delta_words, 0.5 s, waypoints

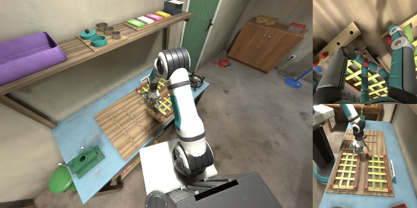R -24 798 600, 0 100 0, 72 0 70, 10, tips 0 -13 132, 88 -29 145, 8 11 132, -7 10 132, -89 -29 145. Base. Camera 881, 0 81 58, 100 0 0

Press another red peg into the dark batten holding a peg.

R right 1 down 9 near 1 close 10t500517484i501500500m491485486r509488488l500500500 B500500500
